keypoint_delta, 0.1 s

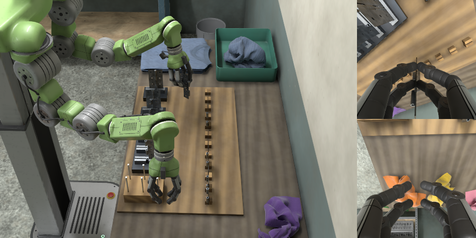R -62 1152 890, -1 97 -26, 100 0 -4, 13, tips 18 -15 146, 18 14 147, -18 15 147, -18 -14 147. L 2 1178 1498, 21 96 -17, 64 -1 77, 0, tips 19 7 146, 18 -6 146, -18 -8 146, -18 7 147. Base. Camera 1369, -1 68 74, 100 2 0

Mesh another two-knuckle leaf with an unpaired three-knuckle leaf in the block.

R500500500504499500495499501t500501500i500500500m500499500r500500500 L464499477503501517512500511t500498499i500505498m500504498r500495498 B500500500
